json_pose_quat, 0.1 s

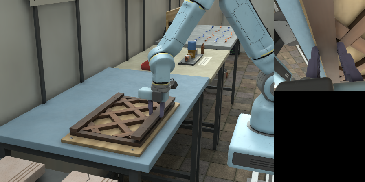R 431 197 52, 0 0 -100, 100 -1 0, 29. Base. Camera 76 1297 530, 35 -88 -32, -93 -37 -1
{"arm": {"position": [0.431, 0.197, 0.052], "rotation": [0.001, 0.710, 0.705, 0.002], "gripper": 0.029}, "base": [0.000, 0.000, 0.000]}

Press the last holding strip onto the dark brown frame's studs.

{"arm": {"position": [0.431, 0.196, 0.048], "rotation": [0.006, 0.709, 0.706, 0.001], "gripper": 0.000}}
